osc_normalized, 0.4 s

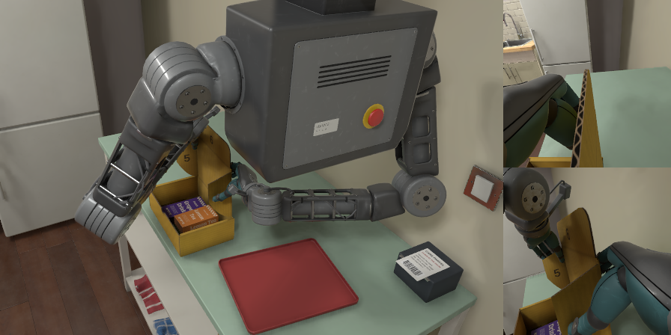R 295 48 181, 72 37 -59, 65 -65 38, 79, tips 14 0 124, 21 94 126, 4 94 126, -13 95 122. L 504 49 197, 24 -42 -88, -94 -32 -10, 0, tips 14 -36 123, 20 -47 124, 5 -53 125, -12 -62 121. Base. Camera -599 487 865, 73 -43 -53, -48 -87 5

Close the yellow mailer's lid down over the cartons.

[-0.001, 0.086, -0.025, -0.207, 0.000, 0.005, -0.57, 0.007, 0.000, 0.001, 0.000, 0.000, 0.000, 0.000, 0.000, 0.000, 0.000, 0.000, 0.000, -0.011, 0.101, -0.025, -0.214, 0.027, 0.228, 1.00, 0.000, 0.000, 0.000, 0.000, 0.000, 0.000, 0.000, 0.000, 0.000, 0.000, 0.000, 0.000, 0.000, 0.000, 0.000]
